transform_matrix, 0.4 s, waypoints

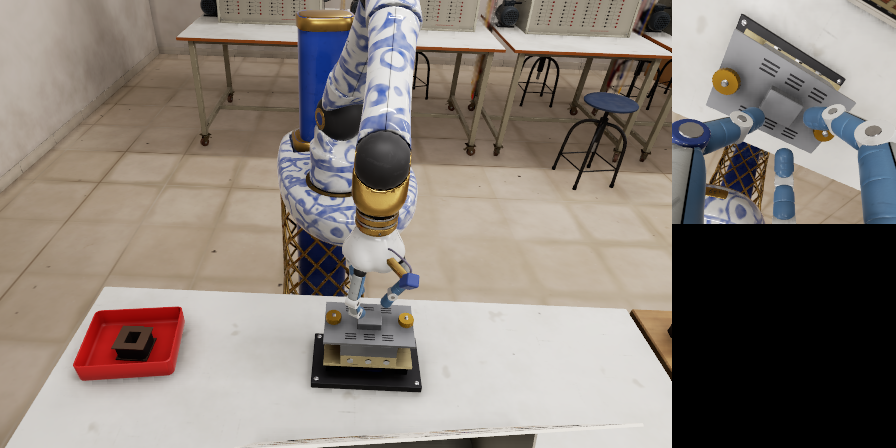R 515 -39 166, -1 0 -100, -22 -98 0, 38, tips 0 -27 147, 24 13 146, -24 14 146. Base. Camera 1026 -203 703, -79 16 -59, 18 98 3
matrix: 0.976 -0.219 -0.010 0.515 -0.219 -0.976 0.000 -0.039 -0.009 0.002 -1.000 0.166; gripper: 0.038; thumb: 0.000 -0.027 0.147; index: 0.024 0.013 0.146; middle: -0.024 0.014 0.146
base: 0.000 0.000 0.000

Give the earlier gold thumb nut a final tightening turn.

matrix: 0.885 0.466 -0.008 0.504 0.466 -0.885 0.003 -0.089 -0.006 -0.006 -1.000 0.161; index: 0.024 0.014 0.146
